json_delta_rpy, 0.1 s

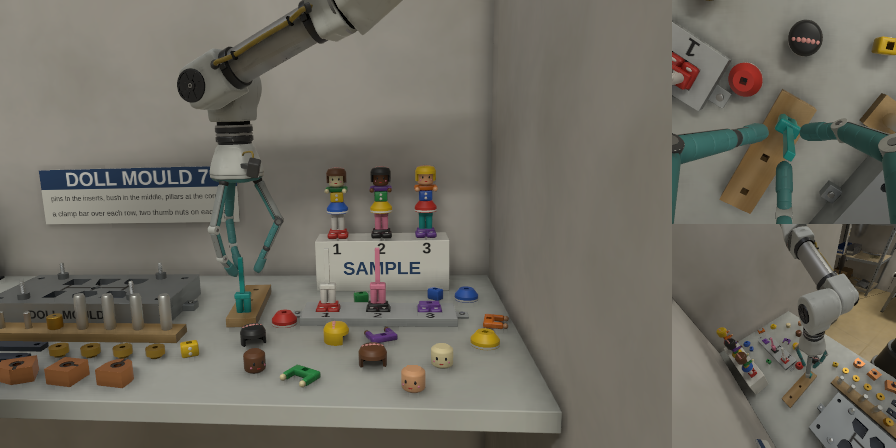R 373 -367 96, 0 0 -100, 24 97 0, 33, tips 0 -23 200, 20 11 199, -20 12 199. Base. Camera -541 -339 344, 96 -20 -20, -21 -98 -3

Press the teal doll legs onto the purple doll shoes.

{"arm": {"position": {"x": 0.4, "y": -0.4, "z": -9.6}, "rotation": {"roll": 0.1, "pitch": 0.2, "yaw": 0.0}}}
